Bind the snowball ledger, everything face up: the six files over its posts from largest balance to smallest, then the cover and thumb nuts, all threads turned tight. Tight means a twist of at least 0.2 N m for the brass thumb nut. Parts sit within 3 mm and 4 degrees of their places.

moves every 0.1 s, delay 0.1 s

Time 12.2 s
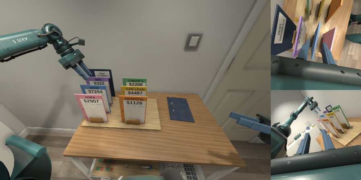C537 R578570303408492537531540586032e630562208 L439571366545589498494500400033e386528298 E517537

L502525498
L501528498
L500526499
L500521500
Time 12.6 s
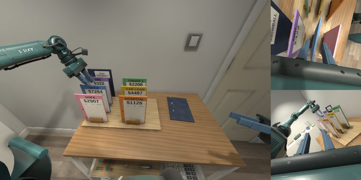C537 R578570303408492537531540586032e630562208 L439582365545589497494500400033e385532297 E517537

L500516500
L500510500499501500500
L500504500
L500500500500500500500
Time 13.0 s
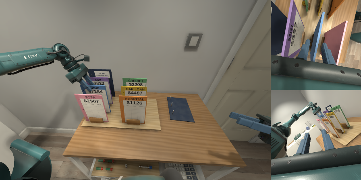C537 R578570303408492537531540586032e630562208 L439589365545589496494499400033e385534298 E517537

L500500500501500500468
L500500500
hold
hold
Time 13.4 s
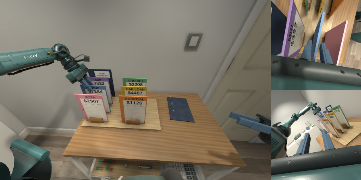C537 R578570303408492537531540586032e630562208 L440589365545589497494500400018e385534298 E517537

hold
hold
R499500500 L500499500
R494498501498499502500 L500491500
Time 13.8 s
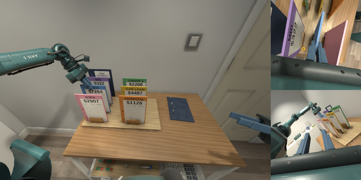C537 R578570303408492537531540586032e630562208 L439589365545589497494500400005e385534297 E517537

R487497503496497506500 L500481500e501493500
R479495505495495510500 L500469500e502488500
R474493506493494513500 L500459500
R471492507492493514500 L500451500
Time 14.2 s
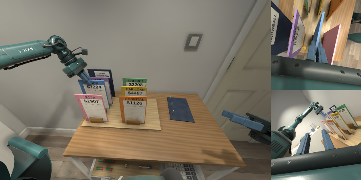C537 R571568304407484533521549585032e629566211 L439578365545589497494500400005e385531297 E517537

R470491507492493514500 L500448500
R471492507492493514500 L500447500
R472492507492493514500 L501446500
R477493506493495512500 L503447499499499499500e513477505
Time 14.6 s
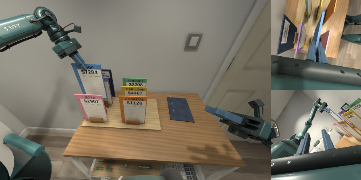C537 R558565308409467525500562579032e626575219 L439555365545589497494500400005e387525298 E517537

R484496504495496508500 L507449497498499499500e516475505
R492498501497498505500 L518454492496499499500e518477506
R498499501 L530463486493497499500
R500500500500500500500 L540477482490496498500
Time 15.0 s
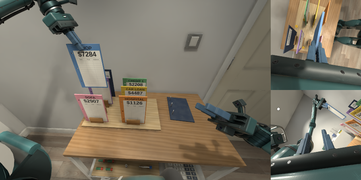C537 R552563309412459523488566574032e623581224 L445534362546588493496495400005e394515300 E517537

L546491479488496497500
L549500479488496497500e511494506
L550503478488496497500e511494506
L550504478488496497500e512496507
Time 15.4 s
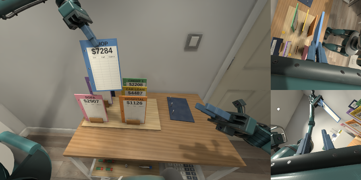C537 R552563309412459523489566574032e623581224 L466530353550584481501477403005e400511303 E517537

L550505478488496497500e514497508
L550505478488496497500e515497509
L550505478487495497500e516497509
L550505478487495497500e518497510
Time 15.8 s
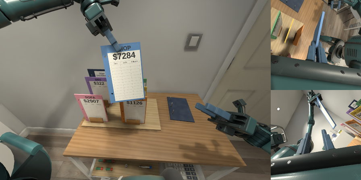C537 R552563309412459523489566574032e623581224 L488532343555577469506459409005e406509307 E517537

L550505479488496497500e520498510
L550504479488496497500e521499511
L549504479488496497500e522500511
L540504483490496497500e518500508
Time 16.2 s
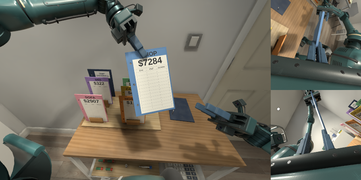C537 R552563309412459523489566574032e623581224 L510534333560568458510442419005e415507311 E517537

L529503488493497498500
L516501494496498498500
hold
hold
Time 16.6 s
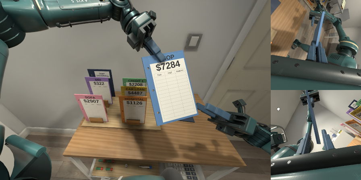C537 R552563309412459523489566574032e623581224 L521535328563563455512434425005e422507314 E517537

hold
R493492503501500500500
R485485507
R479484508501499499500
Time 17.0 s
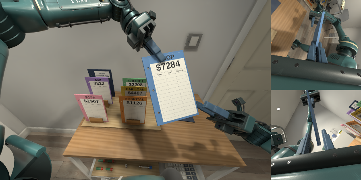C537 R550560310412459523489565575032e623581225 L521535329563563455512434425005e422508314 E517537

R477486506 L500500500499500500500
R481490505500500500500
R487493503
R493496501
